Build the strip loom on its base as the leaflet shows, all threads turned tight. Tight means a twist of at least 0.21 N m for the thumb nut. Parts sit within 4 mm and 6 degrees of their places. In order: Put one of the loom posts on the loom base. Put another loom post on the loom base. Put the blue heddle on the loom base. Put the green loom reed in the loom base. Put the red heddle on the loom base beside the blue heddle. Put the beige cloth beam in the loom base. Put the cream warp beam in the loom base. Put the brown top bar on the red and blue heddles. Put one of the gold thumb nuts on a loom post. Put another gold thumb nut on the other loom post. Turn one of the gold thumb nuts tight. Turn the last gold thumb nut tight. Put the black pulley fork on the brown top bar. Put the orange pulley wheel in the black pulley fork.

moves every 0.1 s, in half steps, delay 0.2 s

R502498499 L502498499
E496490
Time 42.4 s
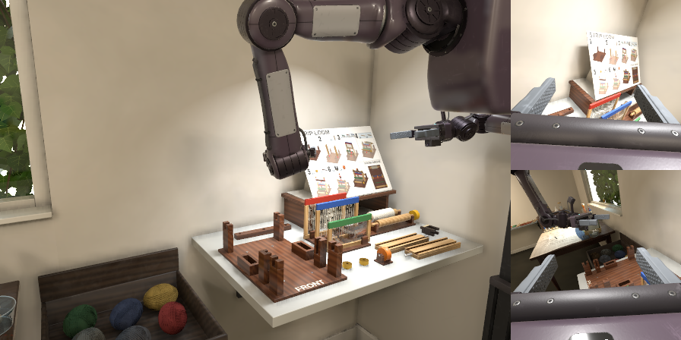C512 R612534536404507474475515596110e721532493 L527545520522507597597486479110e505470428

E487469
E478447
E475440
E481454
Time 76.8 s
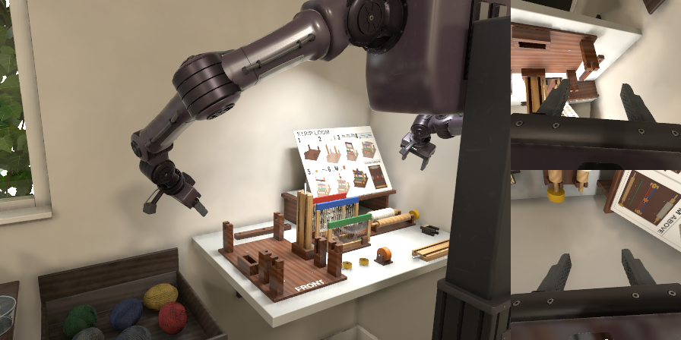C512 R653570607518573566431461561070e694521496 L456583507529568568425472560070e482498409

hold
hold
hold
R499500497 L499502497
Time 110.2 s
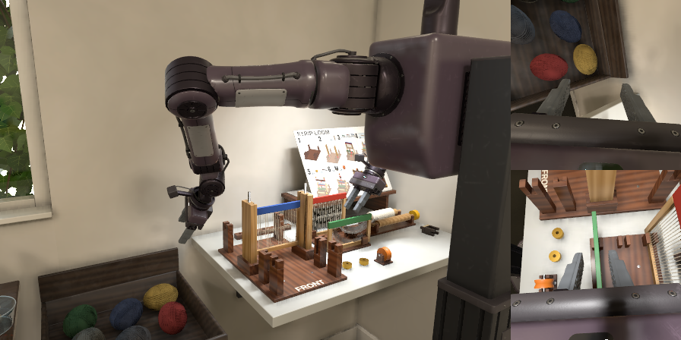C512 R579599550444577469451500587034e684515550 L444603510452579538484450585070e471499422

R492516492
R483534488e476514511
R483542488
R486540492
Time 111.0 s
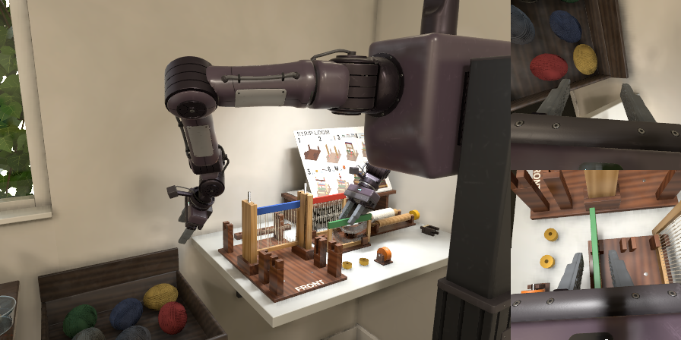C512 R574610547444577469451500587034e678521552 L444603510452579538484450585070e471499422

R503500499
hold
R503498499500500500466
hold
hold
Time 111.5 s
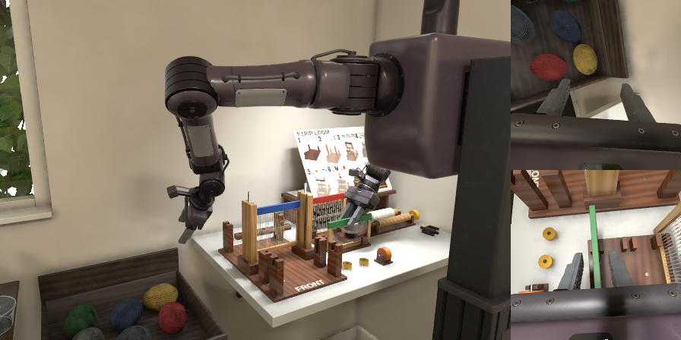C512 R574611547444577469451500587034e677521552 L444603510452579538484450585070e471499422

hold
hold
hold
R501496498
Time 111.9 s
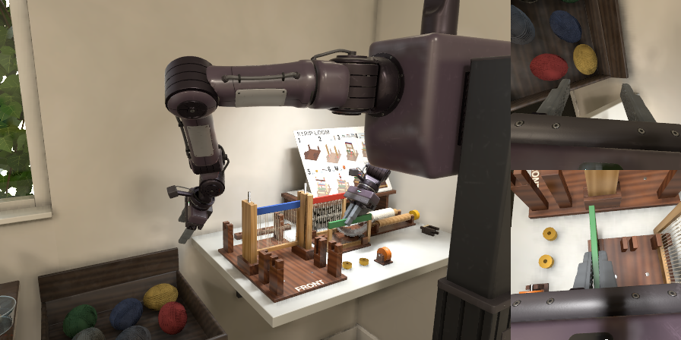C512 R574611547444577469451500587007e677521552 L444603510452579538484450585070e471499422

R501478498
R501456498
R501446498
R501440494
R493434475
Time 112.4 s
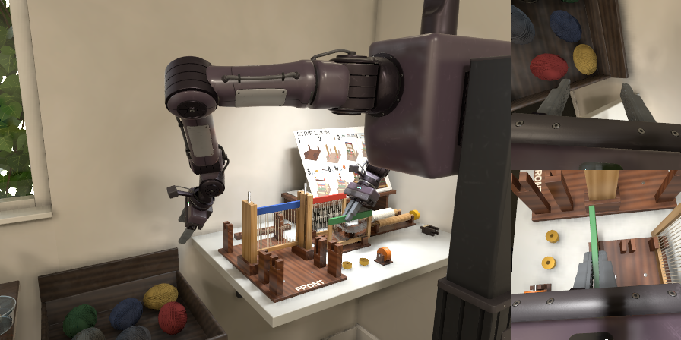C512 R574605547444577469451500587007e680518552 L444603510452579538484450585070e471499422

R484428456
R476436435
R469448421
R463458414499500502500
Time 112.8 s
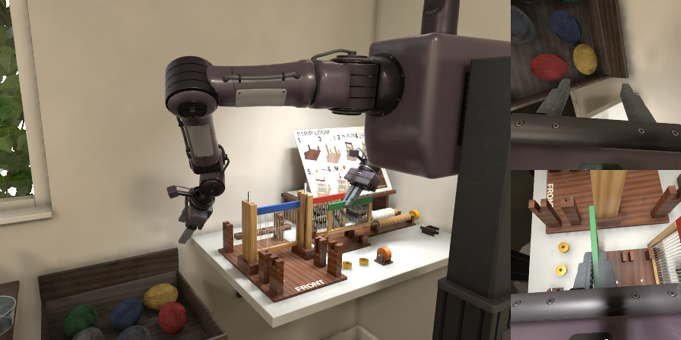C512 R571588538444577469451500587007e681514552 L444603510452579538484450585070e471499422

R457464414e456508520
R451472416
R448478419
R442482423
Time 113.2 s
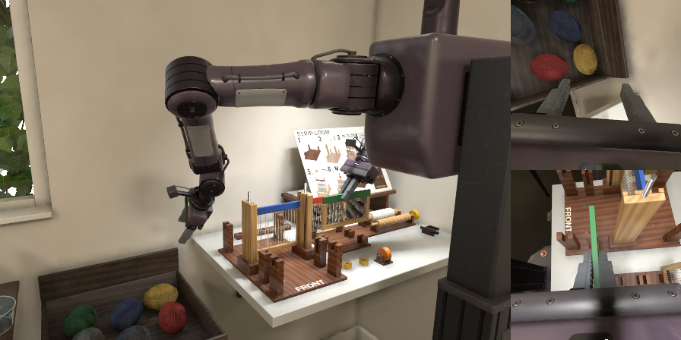C512 R561581519444577469451500587007e672516556 L444603510452579538484450585070e471499422

R433484429
R424490439
R417494451
R410502466
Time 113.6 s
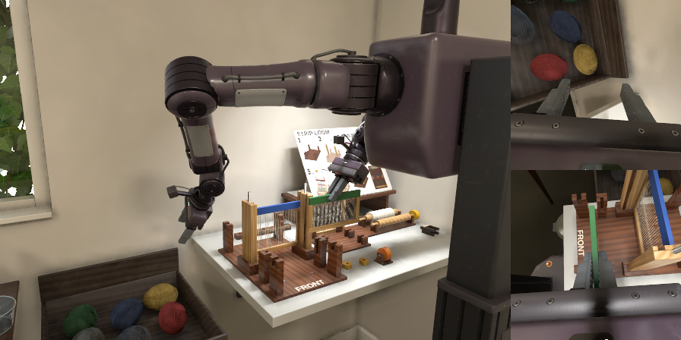C512 R548578505444577469451500587007e651522560 L444603510452579538484450585070e471499422

R412510477e403504493
R426520490e423508486
R444528498e448514484
R471524501
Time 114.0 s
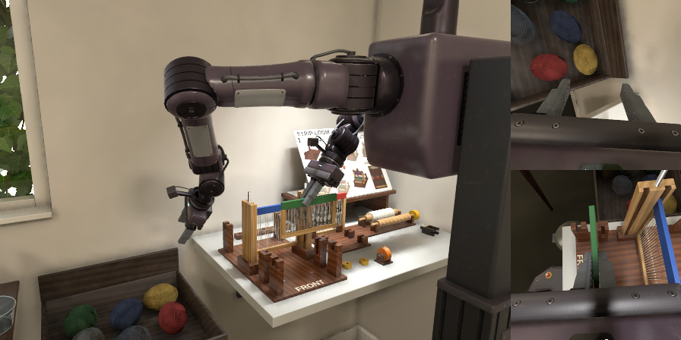C512 R528580498444577469451500587007e629524558 L444603510452579538484450585070e471500422

R493516501
R502512501
R503510499
R503506499
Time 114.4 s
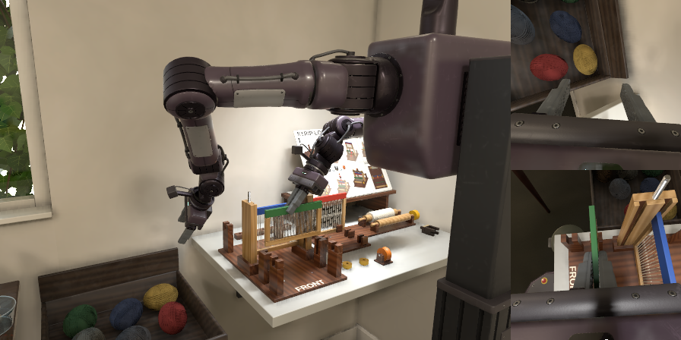C512 R521585498444577469451500587007e626527556 L444603510452579538484450585070e471499422

hold
hold
R504498500
hold
